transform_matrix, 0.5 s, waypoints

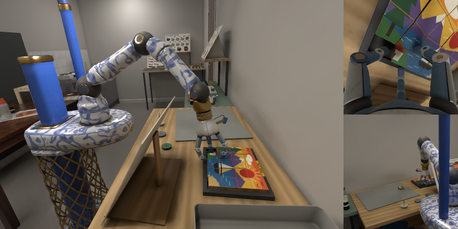R 617 -184 34, 18 -13 -97, -1 -99 13, 62, tips 0 -39 147, 34 20 147, -33 20 146. Base. Camera 531 -817 448, -10 93 -35, 99 8 -6
matrix: 0.983 -0.015 0.182 0.617 0.009 -0.991 -0.133 -0.184 0.182 0.132 -0.974 0.034; gripper: 0.062; thumb: 0.000 -0.039 0.147; index: 0.034 0.020 0.147; middle: -0.033 0.020 0.146
base: 0.000 0.000 0.000

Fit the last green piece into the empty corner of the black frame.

matrix: 0.983 -0.016 0.185 0.617 0.009 -0.992 -0.129 -0.174 0.186 0.129 -0.974 0.059; gripper: 0.060; thumb: 0.000 -0.037 0.147; index: 0.032 0.018 0.147; middle: -0.033 0.019 0.146
